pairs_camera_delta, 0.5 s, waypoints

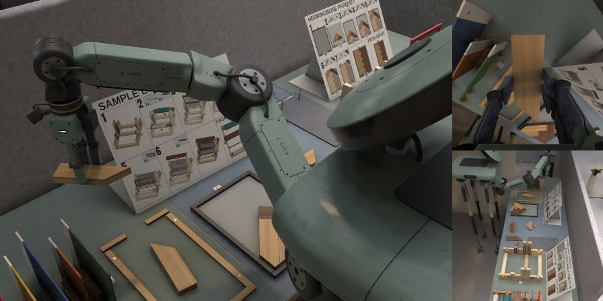R -293 33 959, 3 79 62, 13 -62 78, 43. Base. Camera 1677, 0 -79 -62

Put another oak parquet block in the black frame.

position x=+130 y=-12 z=+16 rotation rx=+2.0 ry=+36.8 rz=+24.9 grip=-10 | base forward=+0 left=+0 turn_left=+0.0
